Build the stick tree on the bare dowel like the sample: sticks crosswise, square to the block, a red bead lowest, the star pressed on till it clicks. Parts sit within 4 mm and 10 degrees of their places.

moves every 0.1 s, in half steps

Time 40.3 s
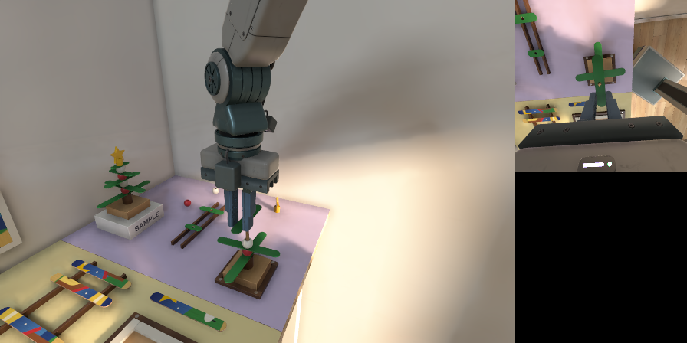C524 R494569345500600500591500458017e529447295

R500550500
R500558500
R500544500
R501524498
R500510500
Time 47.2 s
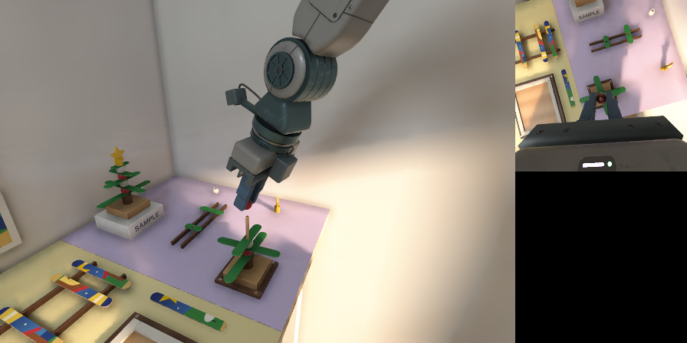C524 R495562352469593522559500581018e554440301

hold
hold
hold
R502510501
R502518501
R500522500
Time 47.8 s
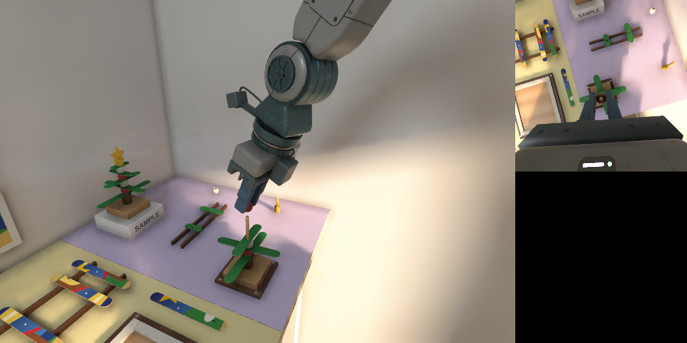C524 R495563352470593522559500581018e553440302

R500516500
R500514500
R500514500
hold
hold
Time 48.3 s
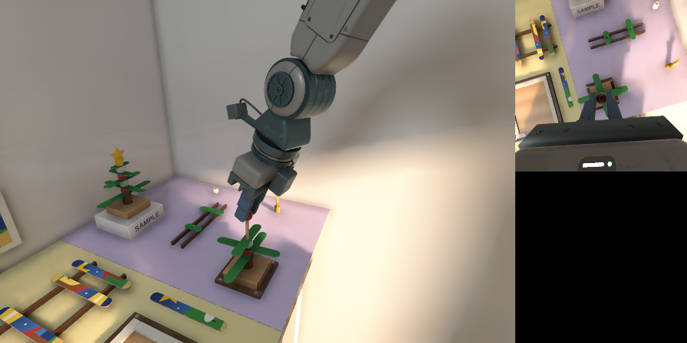C524 R495568352470593522559500581018e552442304

hold
R500524500
R500548500
R499554502
R499542502
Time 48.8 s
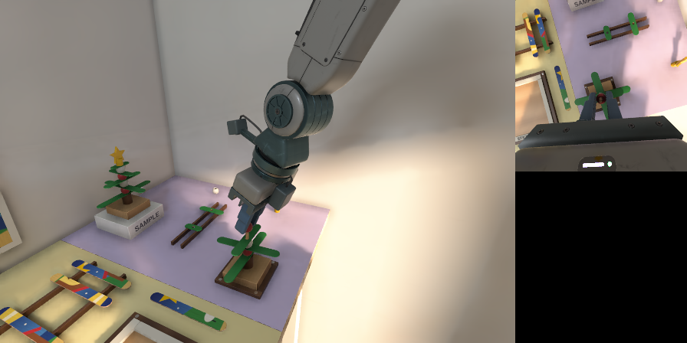C524 R495575352470593522559500581018e548446308

R500524500
hold
hold
hold
R502500501500500500514
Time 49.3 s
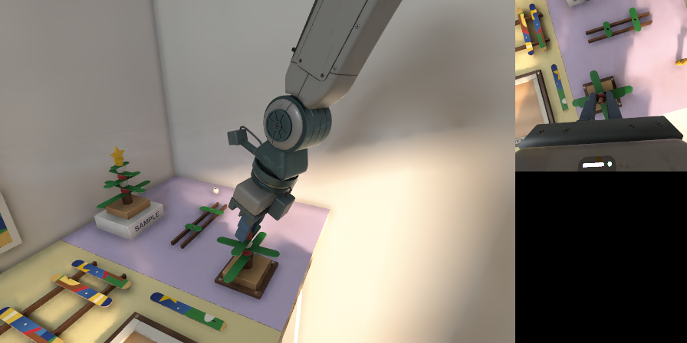C524 R495578352470593522559500581018e546447310

hold
R500500500
hold
R500490500
R500462500
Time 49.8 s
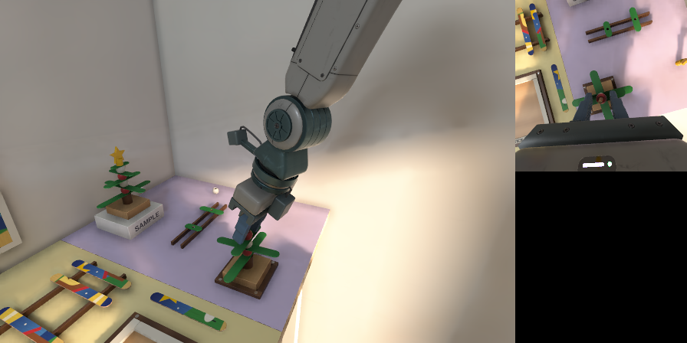C524 R495578352470593522559500581032e547447310

R499428502
R498398506
R488406523499498497500
R469460563495494491500
R451518597490492487500
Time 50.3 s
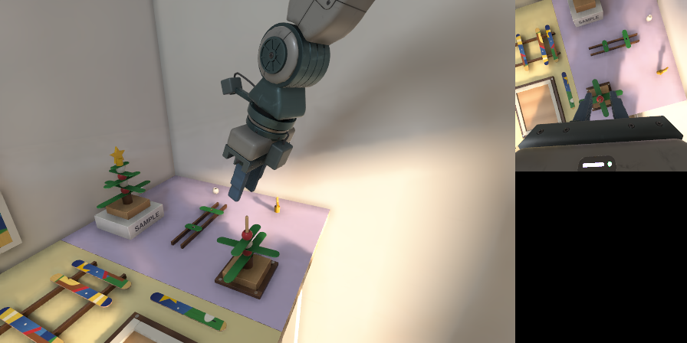C524 R492559357471594521557500582032e554441303

R445552609488490482500
R450558605487486479497
R451562601486484477500
R451566601489486476500
R454562595490488478500
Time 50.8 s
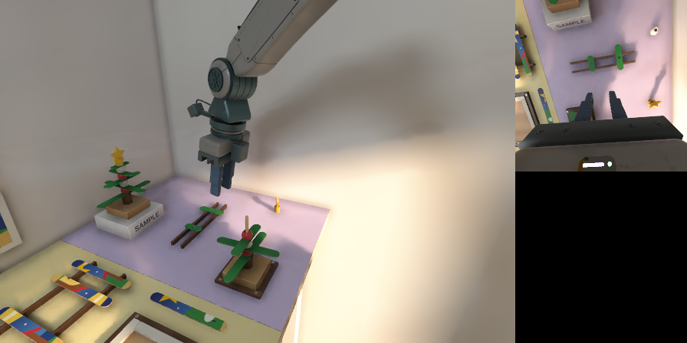C524 R481572382486599507549501587029e538468327

R457556586492490482500
R466552577495492487500
R471546564498494490500
R480534543
R487524527501498498500
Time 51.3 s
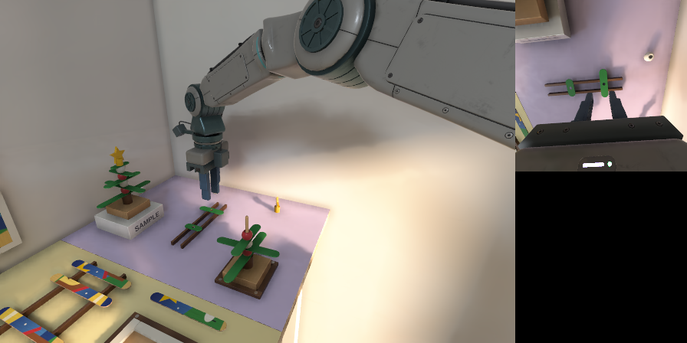C524 R471586402500600500542500591029e524500337

R494512515
R498504506
hold
hold
hold
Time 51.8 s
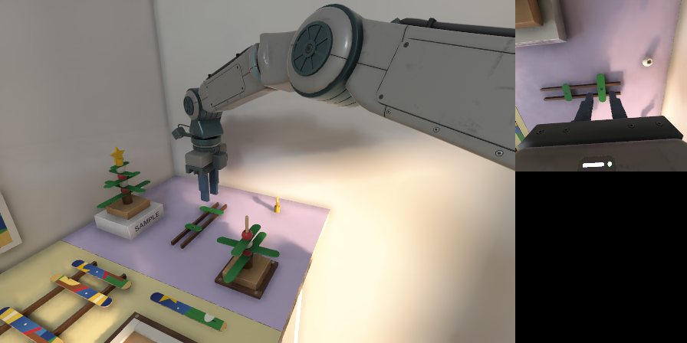C524 R471588403500600500541500591029e523504337

R500504500
R502522501
R504544502
R502550501
R500540500
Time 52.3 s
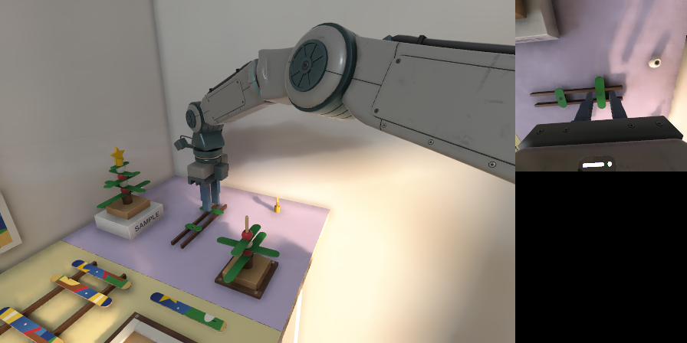C524 R471596404500600500541500591029e523509338

R500522500
R500512500
hold
R500502500500500500471
hold
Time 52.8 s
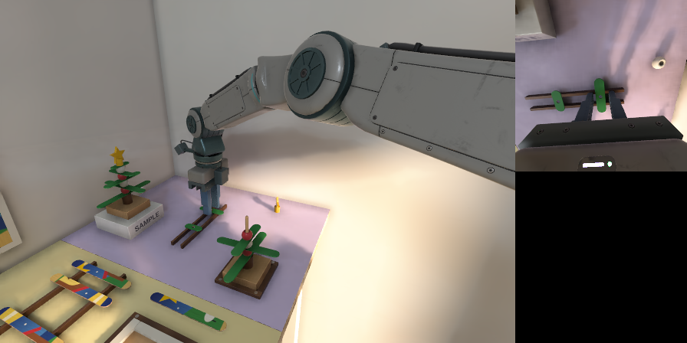C524 R471598404500600500541500591017e522511338

hold
hold
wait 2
R504484491
R510462480
R524438458
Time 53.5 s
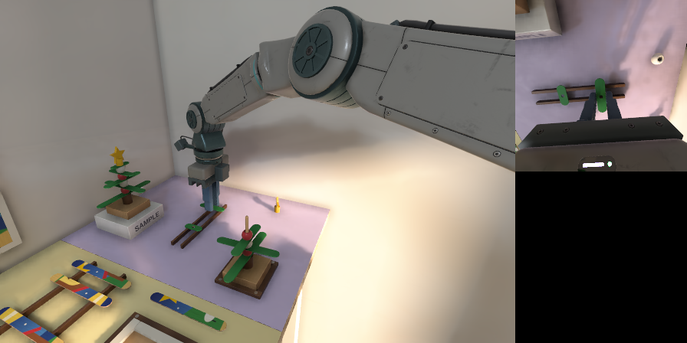C524 R472593401500600500541500591017e524505338

R539432434
R548430416e551356467
R554432408e552368459
R556436407e549382451
R555438404e546394443
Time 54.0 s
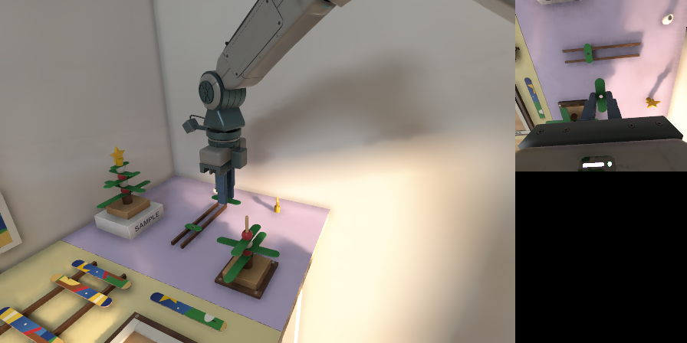C524 R485576380500600501541499591017e535471328

R554442408
R550448412
R544458425
R536466439
R525478456
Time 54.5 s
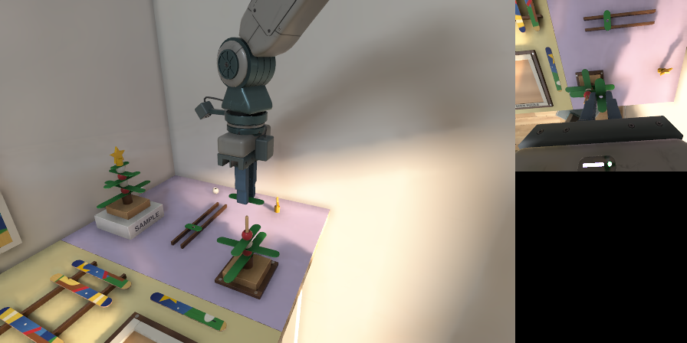C524 R495565361500600501542500591017e545451314

R516488472
R508496486
hold
hold
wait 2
R495502485
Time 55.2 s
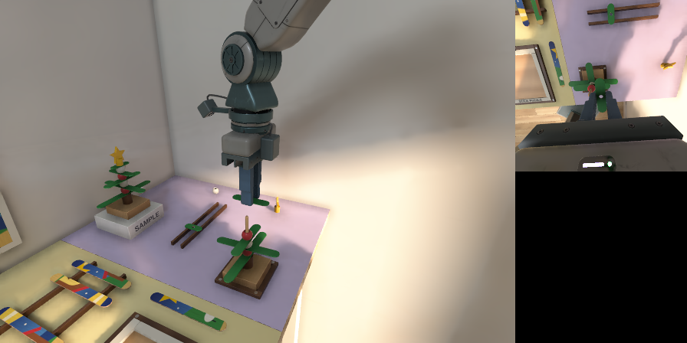C524 R498564358500600500541500591017e547448311

R493504471
R492510466
R496514472
R497516486
R500514496
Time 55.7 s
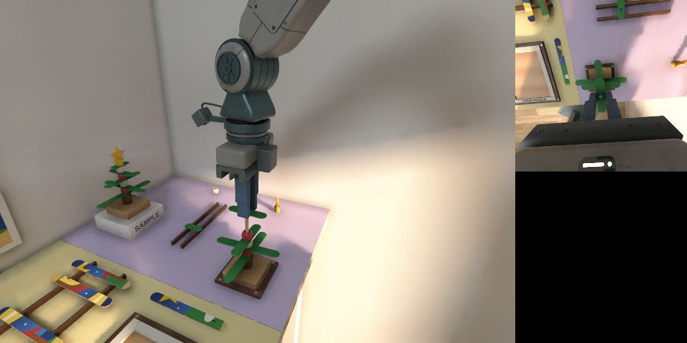C524 R496567351500600500541500591017e545447309

R500512500
R500514500
R500524500
R500534500
R500534500
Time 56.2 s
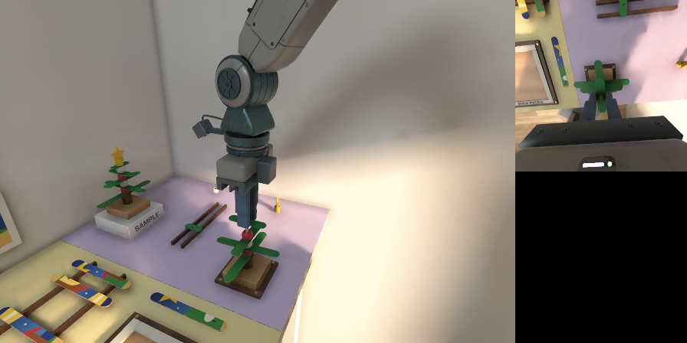C524 R496572351500600500541500591017e543450312

R500526500
R500516500
hold
hold
hold
R502500501500500500513
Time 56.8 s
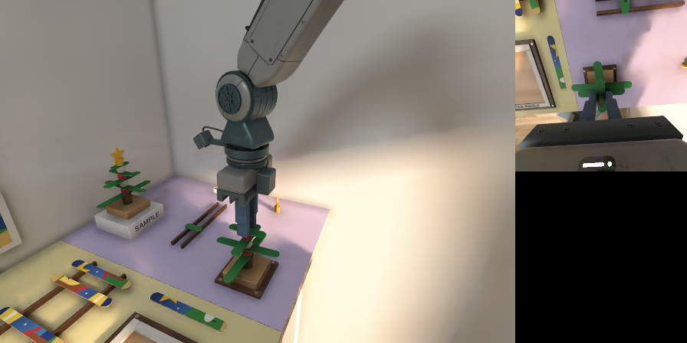C524 R496576351500600500541500591017e542452313

hold
hold
hold
R500486500
R500460500
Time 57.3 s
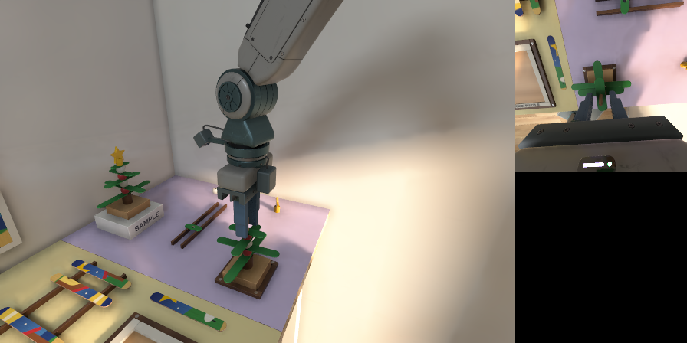C524 R496574351500600500541500591030e542451313

R498432504
R495410511
R486426538501504503500
R472470577503514508500
R463514608507524514500
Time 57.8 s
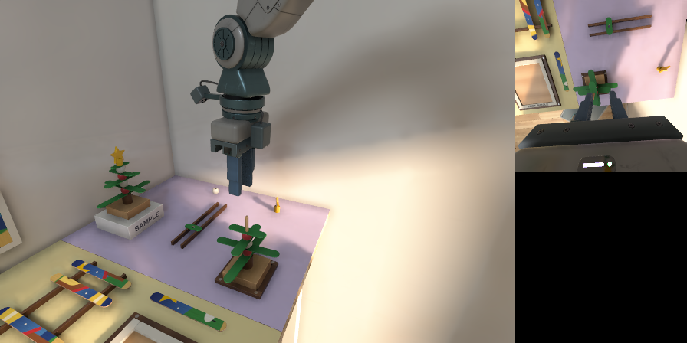C524 R492560362496600502547500588030e546447310

R459534619510530517500
R460536616514536519500
R460538616518540520500
R460542616519542521500
R462544616521542522500
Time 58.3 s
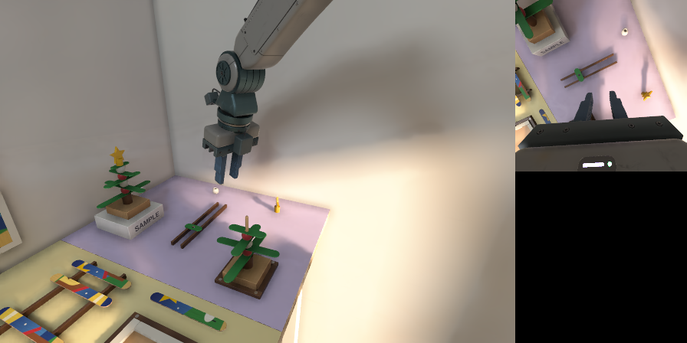C524 R483569392483597519573500568030e539462323

R462546616522542520500
R463550615523540518500
R465552609522536514500
R468552603521532511500
R471550590518526510500
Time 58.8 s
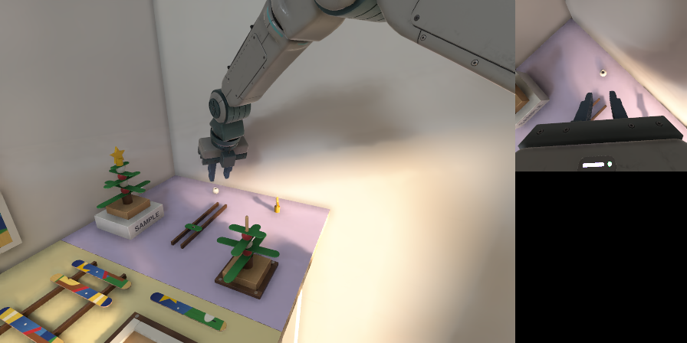C524 R474582420481589541591500542030e527482331

R477548571513518505500
R486540548509512504500
R492530529
R496520516
hold
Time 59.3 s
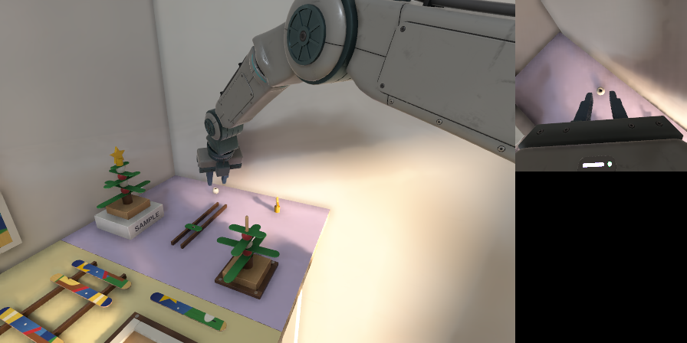C524 R471590429482587547594500535030e521498334

hold
hold
hold
hold
R497522507
R493542517
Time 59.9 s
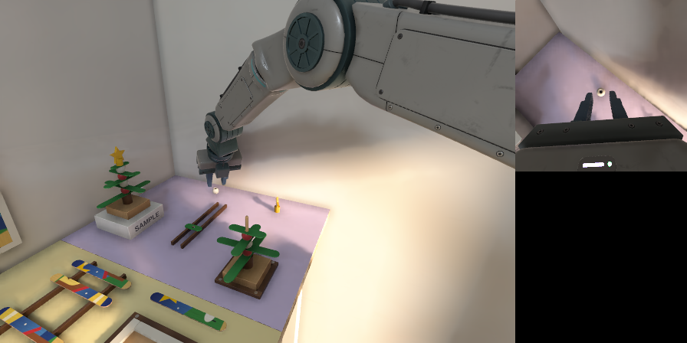C524 R471593430482586547594500535030e521499335

R492548520
R493532517500500500500
R497514507
hold
hold
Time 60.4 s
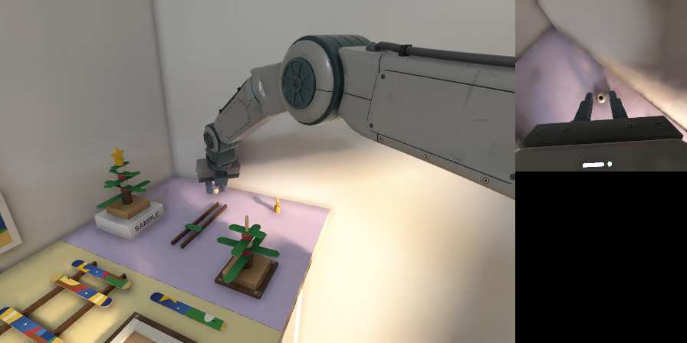C524 R470599433482587547594500535030e521510337

R502500501500500500470
hold
hold
R500500500
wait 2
R504484486
R509466469500502500500
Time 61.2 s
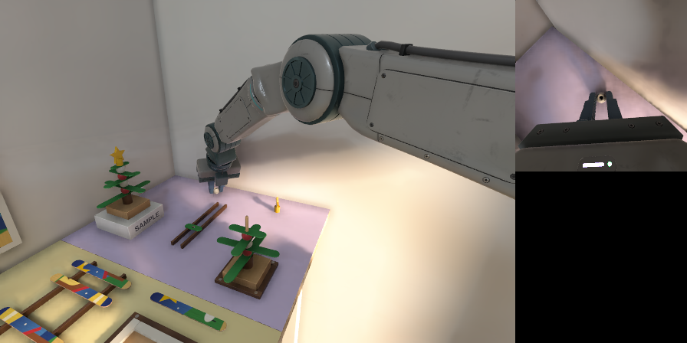C524 R470599433483587547594500535018e521508336

R519448439500506500500
R528446412500510500500
R535446395498516499500
R538448388498520499500
R538450388498522499500
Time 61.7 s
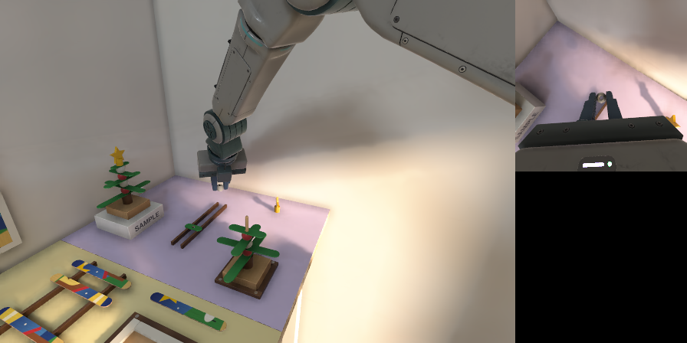C524 R477585411487586549597500525018e517478321

R539452386499524497500
R541452387499526497500
R539454386498526499500
R539454386500524500500
R539456386499524497500
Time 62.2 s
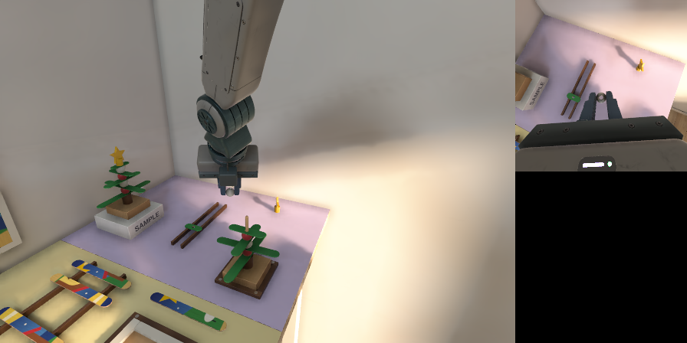C524 R487572382497586550600501505018e511459294

R537458390499520497500
R535462395498518499500
R531468411500514500500
R525476426501510498500
R515484448
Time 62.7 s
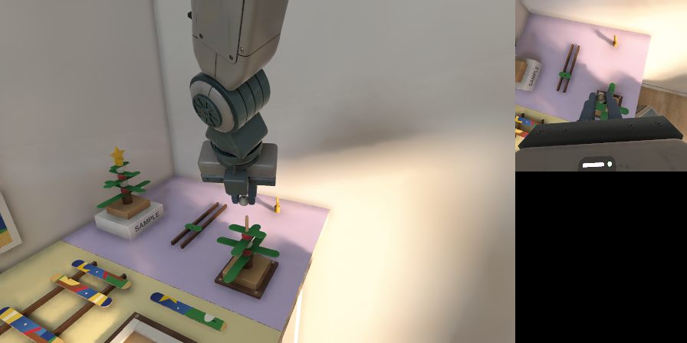C524 R495564359504586550600501491018e513449269

R511490468
R506496485
hold
hold
hold
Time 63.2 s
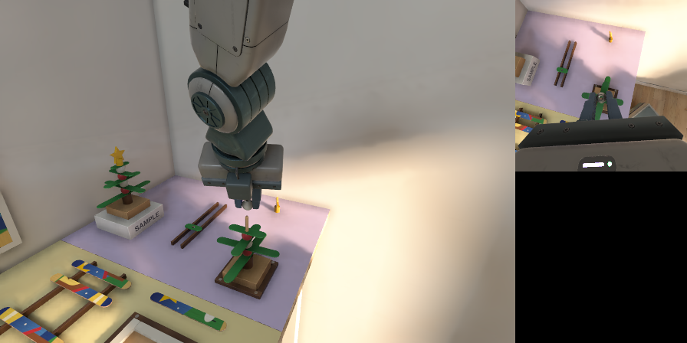C524 R496562352505586550599500490018e514448265

hold
R498508499
R497516501499502502500
R497518501
R499516502
R500514500
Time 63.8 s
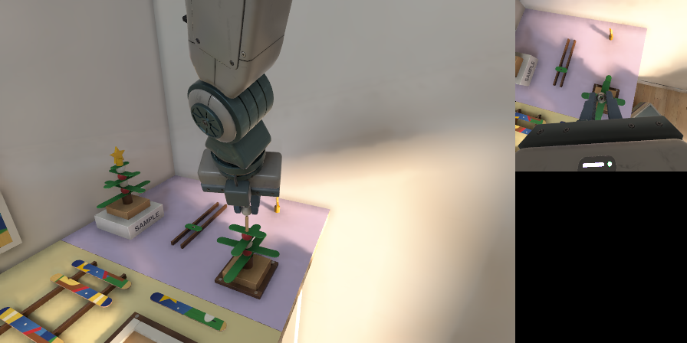C524 R496565353505587550599500489018e512450266

R501514498
R501512498
hold
R500506500
hold
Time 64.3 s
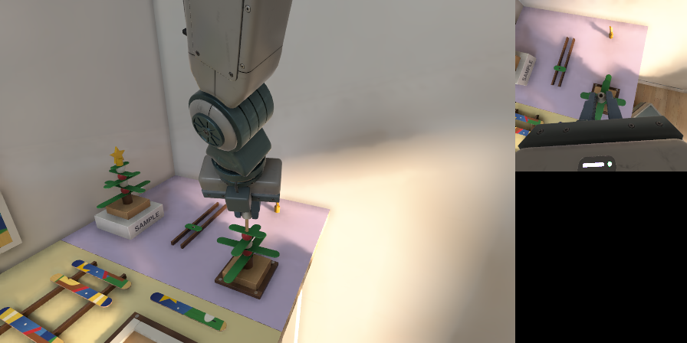C524 R496567353505587550599500489018e511451267

R500502500
R500514500
R500528500
R500538500
R500540500
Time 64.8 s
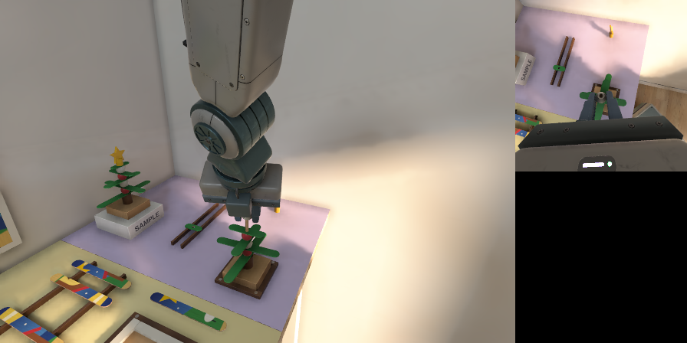C524 R496569352505586551599501489019e508452267

R499528502
hold
hold
hold
R500500500
hold
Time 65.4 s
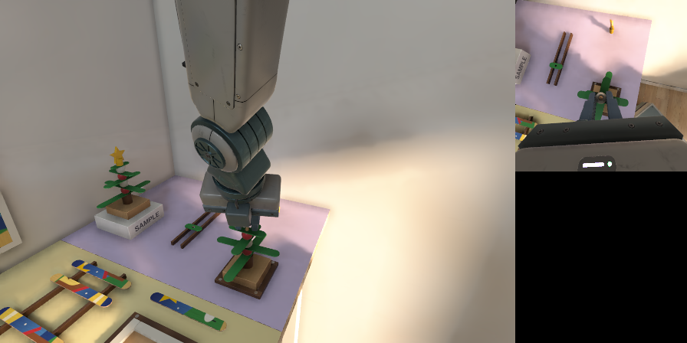C524 R496573353505587550599500489018e507454269

R500500500500500500514
hold
hold
hold
R500498500
R500476500
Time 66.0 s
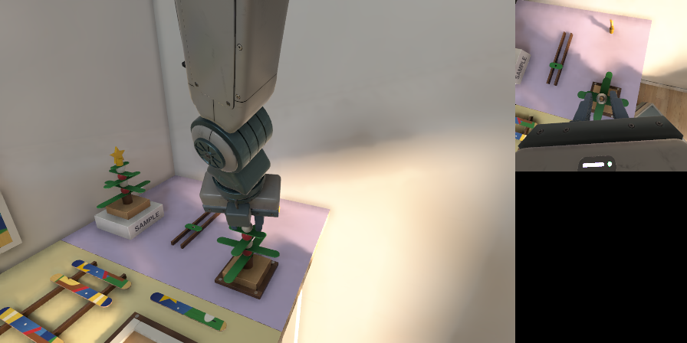C524 R496573353505587550599500489032e507454269

R500446500500498500500
R492418510498494499500e558450496
R477408523494488500500e569448516
R458446543487472499500e553470555
R443502554481454499500e528502594
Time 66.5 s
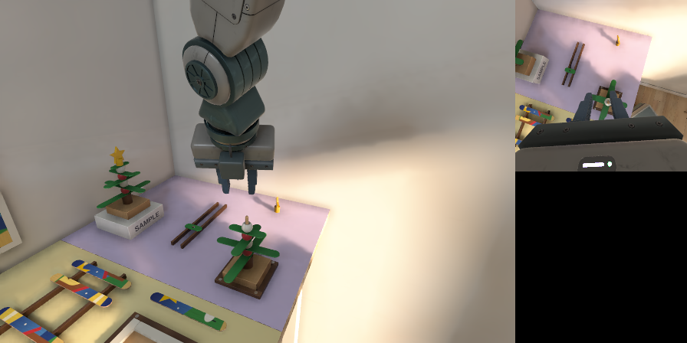C524 R493557356502588547600500496032e519444272

R434540559476440496500e514524623
R435552557472432495500e515538634
R441554553472426490497
R445558549473424487500
R447562549475426483500
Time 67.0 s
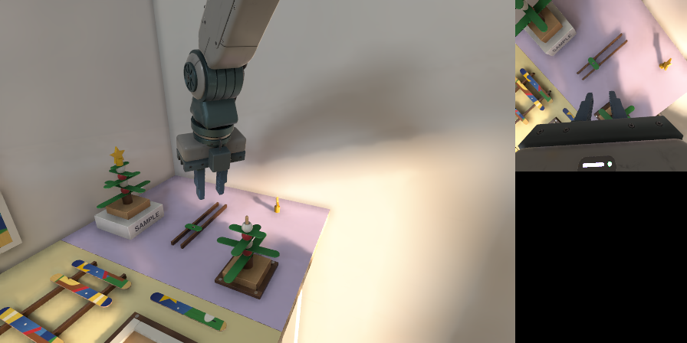C524 R476569371488597519583499556029e522456303

R449568550477428482500
R451568549482434482500
R457564545487446484500
R465552537492462488500
R476540527498480495500
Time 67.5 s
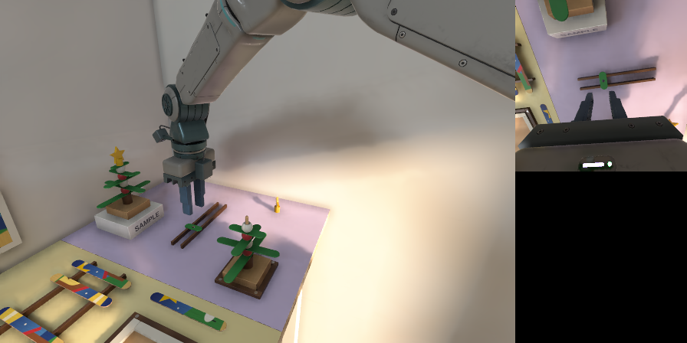C524 R465584382498600500546500589029e515484323

R487524516501494498500
hold
R497500501
hold
hold
hold
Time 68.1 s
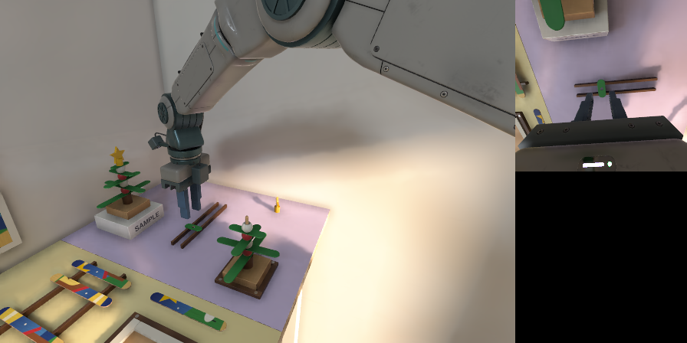C524 R463588385500600500542500591029e514489325

R502524501
R504546502500498500500
R504554502
R502538501
R500522500
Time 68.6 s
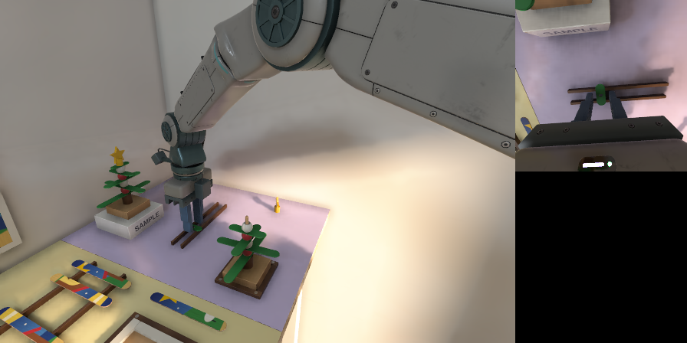C524 R463597385500600500541500591029e513494326

R500510500
R500504500
R501504498500500500471
hold
hold
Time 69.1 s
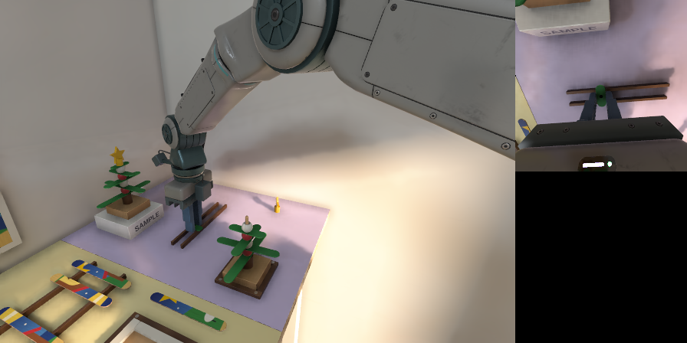C524 R463598385500600500541500591017e512495326

hold
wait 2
R505482493498506499500
R510462487498516499500
R522440474500538500500
R535438463500560500500
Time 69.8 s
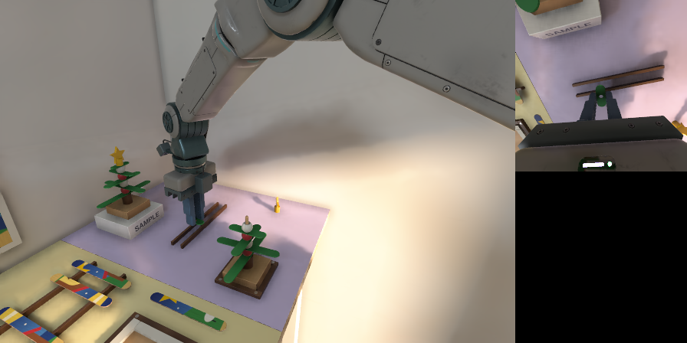C524 R466590381500600500557500582017e514487324

R537440457500572500500
R539450460498576499500
R534456460498576499500
R535458463498576499500
R535458463498576499500
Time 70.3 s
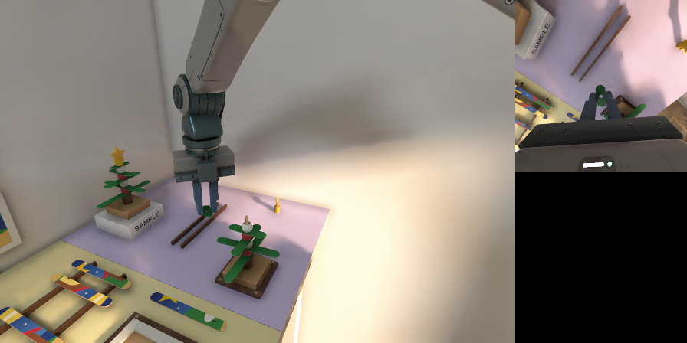C524 R475578372500600500594500535017e516469312

R536458461498576499500
R537458459498574499500
R537458457500570500500
R537462459500560500500
R535466463498548499500e509464452
